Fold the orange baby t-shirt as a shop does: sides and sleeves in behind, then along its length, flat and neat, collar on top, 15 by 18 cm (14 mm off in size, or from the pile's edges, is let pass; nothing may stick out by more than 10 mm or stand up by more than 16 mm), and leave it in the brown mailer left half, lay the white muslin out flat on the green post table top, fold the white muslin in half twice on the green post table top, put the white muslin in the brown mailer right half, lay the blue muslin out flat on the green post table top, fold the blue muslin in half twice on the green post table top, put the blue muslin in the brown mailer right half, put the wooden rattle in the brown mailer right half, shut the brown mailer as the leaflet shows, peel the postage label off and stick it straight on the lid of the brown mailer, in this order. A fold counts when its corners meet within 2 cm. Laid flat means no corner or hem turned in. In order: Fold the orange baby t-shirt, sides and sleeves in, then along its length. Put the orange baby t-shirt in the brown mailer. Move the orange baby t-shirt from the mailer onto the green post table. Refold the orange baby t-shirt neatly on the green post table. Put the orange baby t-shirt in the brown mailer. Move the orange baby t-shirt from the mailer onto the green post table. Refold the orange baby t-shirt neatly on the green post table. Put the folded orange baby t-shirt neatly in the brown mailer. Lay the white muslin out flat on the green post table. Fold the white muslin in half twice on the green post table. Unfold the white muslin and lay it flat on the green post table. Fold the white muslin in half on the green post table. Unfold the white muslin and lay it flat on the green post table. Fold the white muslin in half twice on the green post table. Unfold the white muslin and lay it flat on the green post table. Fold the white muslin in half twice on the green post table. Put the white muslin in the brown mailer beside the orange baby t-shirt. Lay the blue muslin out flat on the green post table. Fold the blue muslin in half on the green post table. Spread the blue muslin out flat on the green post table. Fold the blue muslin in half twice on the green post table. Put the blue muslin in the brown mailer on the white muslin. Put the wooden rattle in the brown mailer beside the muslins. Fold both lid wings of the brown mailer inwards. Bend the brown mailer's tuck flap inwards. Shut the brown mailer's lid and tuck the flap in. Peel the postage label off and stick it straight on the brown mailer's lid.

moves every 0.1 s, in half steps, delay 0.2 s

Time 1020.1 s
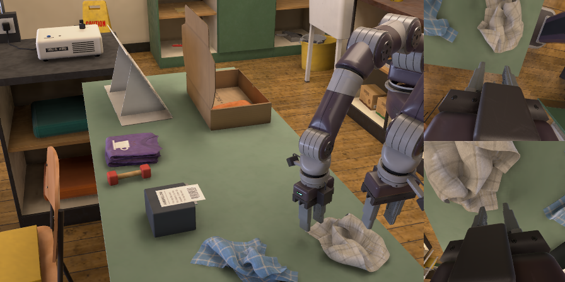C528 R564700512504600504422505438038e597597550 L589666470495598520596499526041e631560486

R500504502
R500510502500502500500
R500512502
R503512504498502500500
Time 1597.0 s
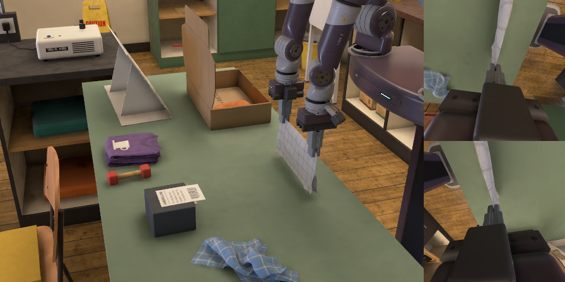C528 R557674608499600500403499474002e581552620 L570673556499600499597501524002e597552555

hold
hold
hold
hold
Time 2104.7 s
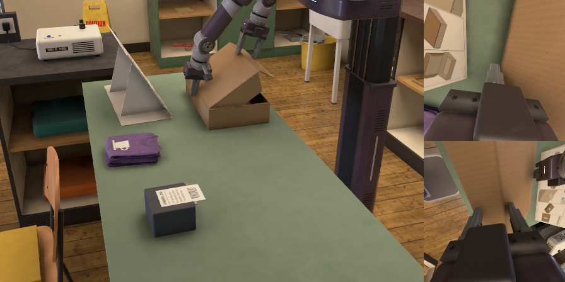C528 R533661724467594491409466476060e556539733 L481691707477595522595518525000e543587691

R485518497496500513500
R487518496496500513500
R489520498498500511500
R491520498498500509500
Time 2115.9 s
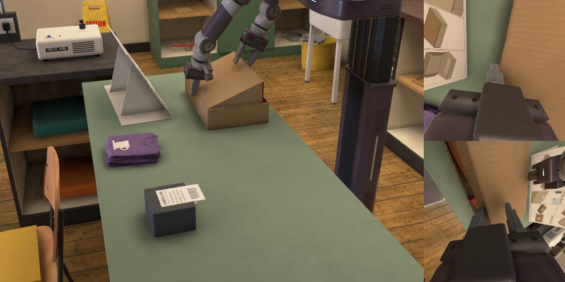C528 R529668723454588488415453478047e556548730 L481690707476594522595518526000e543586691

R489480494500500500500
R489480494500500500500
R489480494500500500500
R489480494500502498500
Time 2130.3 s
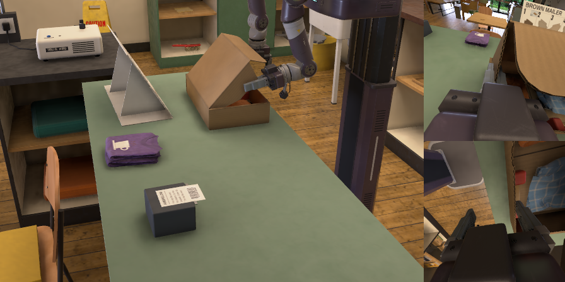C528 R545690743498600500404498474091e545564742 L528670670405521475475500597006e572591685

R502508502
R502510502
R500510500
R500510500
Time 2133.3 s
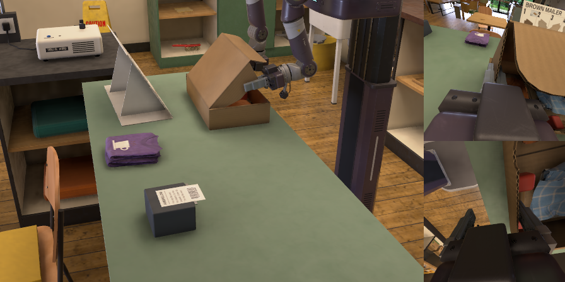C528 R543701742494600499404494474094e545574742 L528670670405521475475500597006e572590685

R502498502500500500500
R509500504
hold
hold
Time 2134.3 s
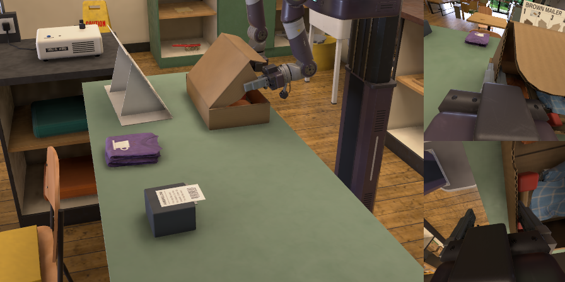C528 R543701742494600499404494474094e545574742 L528670670405521475475500597006e572590685

R505490503
R513478504500500498500
R513474504499500496500
R507472503
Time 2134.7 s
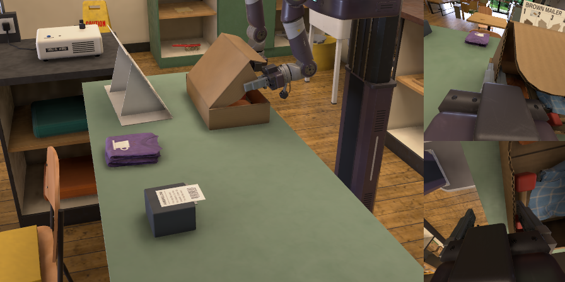C528 R543699743495600499404494474094e545572742 L528670670405521475475500597006e572590685

R504470501502502498500
R504470501
R504470501
R504472501
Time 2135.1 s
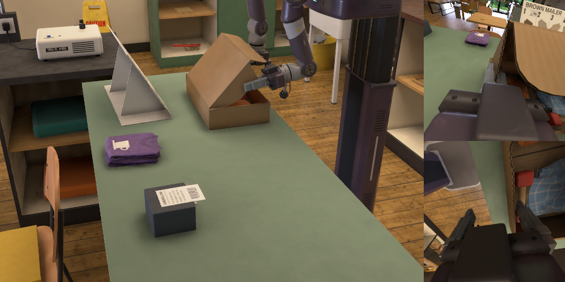C528 R544693743497600499403497474094e545565743 L528670670405521475475500597006e572590685

R506472501
R507474503
R504484501
R502494502
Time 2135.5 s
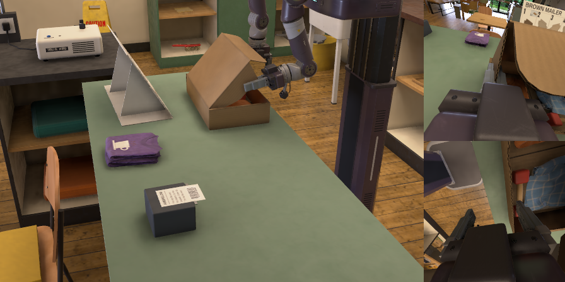C528 R545687743497600499403497474094e546559743 L528670670405521475475500597006e572590685

R502498502
hold
hold
R511498504
R520496506
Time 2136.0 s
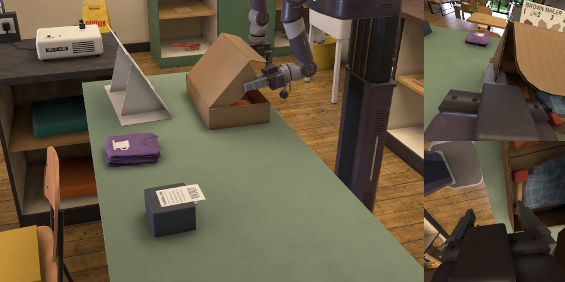C528 R545686743497600499403497474094e546559743 L528670670405521475475500597006e572590685

R528494507
R532494508498500502500
R537490511499500504500
R539482511499498506500
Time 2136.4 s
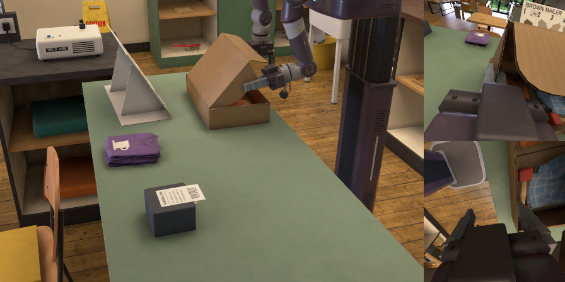C528 R550685744496600499403496474094e548558742 L528670670405521475475500597006e572590685

R537474511499500506500
R532468510497500505500
R523464506497500505500 L502500502498500502500
R514462501499500504495 L504504501499500504500
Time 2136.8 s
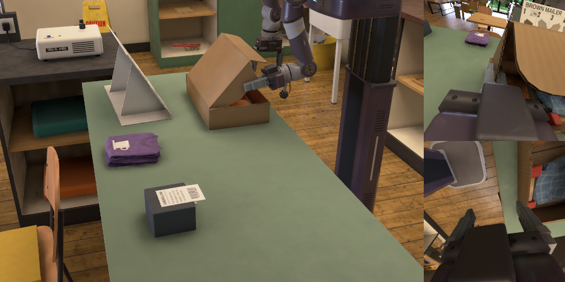C528 R558680746492600498404492474094e553554740 L528670670405521475475500597006e572590685

R507458497499500504500 L506506501499500506500
R504456491499500504497 L507508503498500509500
R502456489 L507510503496500509500
R500456488501500504497 L509510502496500509500
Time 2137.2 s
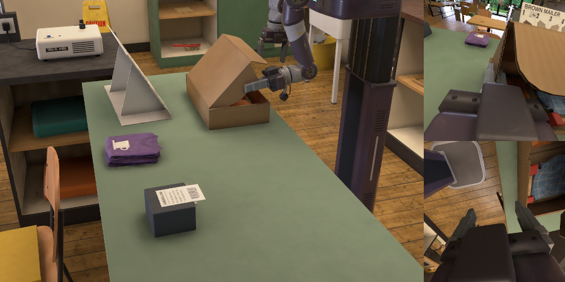C528 R560671746488599497404488474086e558545739 L529671671405517476475500597006e573595685

R495458487499500504500 L509510502498500511500
R491458485498500502497 L509510502498502511500
R487460484498500502500 L507510503496502509500
R483462483499500504496 L506510501496500509500
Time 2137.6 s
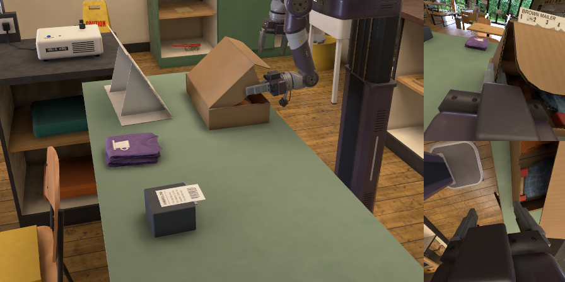C528 R560662744486599496404485475080e562535740 L530674671403508475475500597006e576603686

R478464482499500504500 L506506501497500507500
R474464480499500504497 L506504501499500504518
R472468481499500506500 L504502501
R470474479499500506497 L505500503
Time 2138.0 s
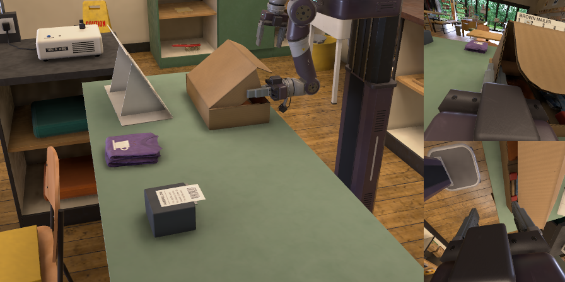C528 R555653740483598495405482475073e564526741 L531676671403502476476501597006e578608686

R467484478499500506500 L517498505502502498500
R465494476499500506496 L532498506503502495500
R465500474499500506500 L547500510503504495500
R465502474497500507497 L557500510503508493500
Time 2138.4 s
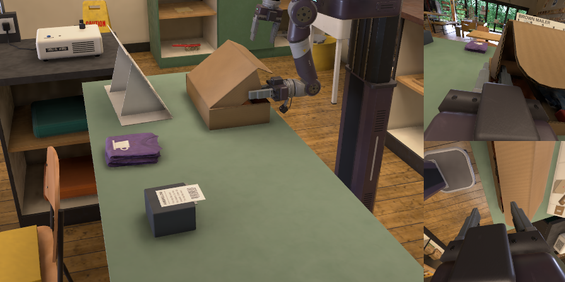C528 R548649735478597494406477475066e563524741 L534676672403503476476501597024e579607686

R465504474497500507500 L562500505502510491500
R469508477499500506500 L559500499502512489500
R478510482 L542500486504510487500
R487512486498500502500 L525494471504508489500
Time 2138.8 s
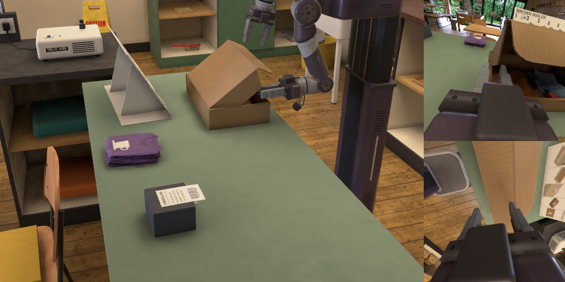C528 R539650729474596493407473475063e560526738 L546677673402510482482500598024e583606678

R490512490499500504500 L518490464502508491500
R490510492499500504497 L513486461502512489500
R493510493 L509484460501516484500e561452391
R493510495498500502500 L507484464499516484500e541452413
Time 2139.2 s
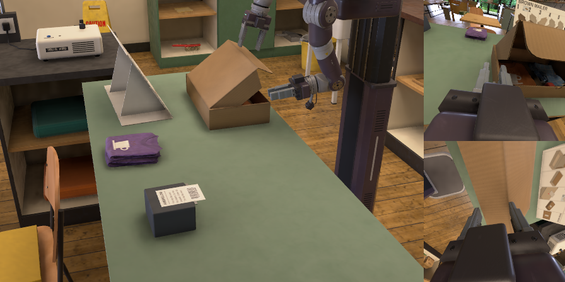C528 R536653726472596493408471475062e558529736 L552676665403519488487499599024e595599652

R494504499 L505490481
R498500502 L501496494500504498500
hold
hold
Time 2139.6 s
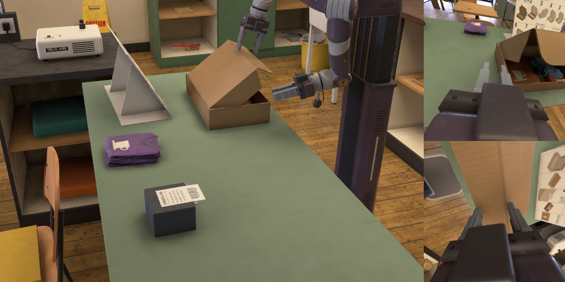C528 R534655724471595493408470475060e557531735 L554674659404528495495500600024e600593641

R502498502
hold
hold
hold
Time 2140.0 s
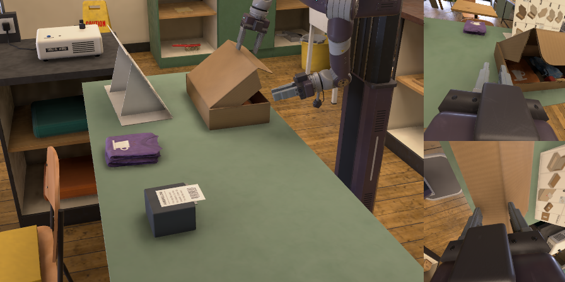C528 R534655724471595492408470475060e557531735 L553674658404528496496500600024e600593641

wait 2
R501498504 L501498504
hold
R501500504 L501500504
hold
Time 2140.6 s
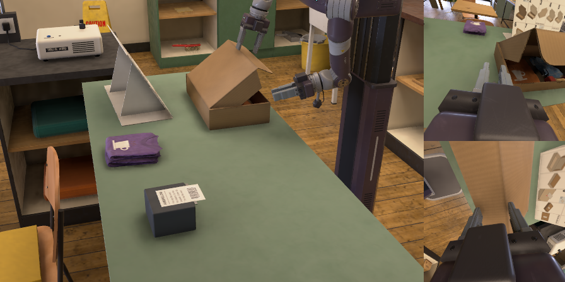C528 R534655724471595492408470475060e557531735 L553674659404528496496500600024e600593641

R501498504
hold
L498494498499504496500
R503498504 L490484488499514486500
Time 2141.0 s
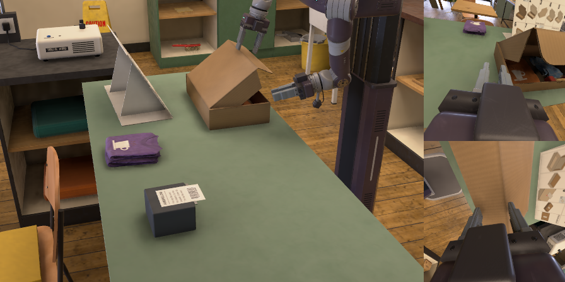C528 R534655725471595492408470475060e557531735 L553674659404528496496500600024e600593641

R503496504 L480474479498522478497
L471472477498524476500
L466474480498524476500
L463478485498524478500
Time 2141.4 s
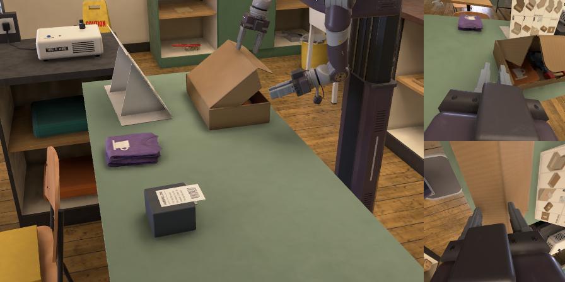C528 R534654725471595493408470475060e557531735 L549669654409541508509501600021e595579637

L459482489496524478500
L458486496492526481500
L457490500489526484495
L454494503485526487500
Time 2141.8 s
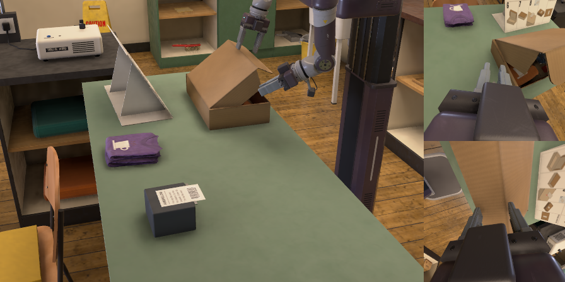C528 R534654725471595493408470475060e557531735 L540666652420556522528502596021e585565637

L450496505484526489500
L444496506482526489500
L440496507482528489496
L441496511482528489500
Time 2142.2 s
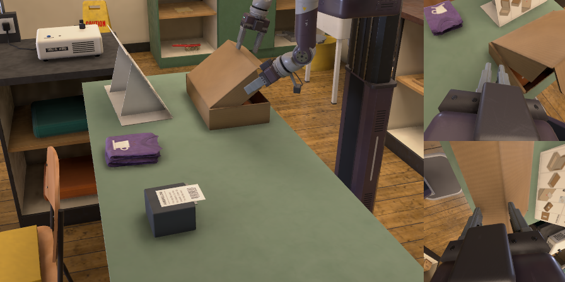C528 R534654725471595492408470475060e557531735 L528665652431566529547510588016e576559642

L441496513482526491500
L442496515484526491500
L444498517484526489497
L448498518482526489500
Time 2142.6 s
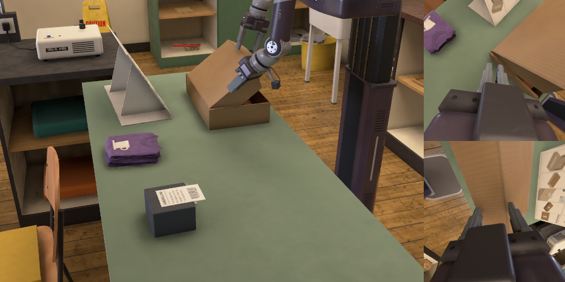C528 R534654725471595492408470475060e557531735 L514665655443575533565516574012e566556648

L453500523482526491500
L457502529484524493500
L456504537487522494500
L456506549487522496500
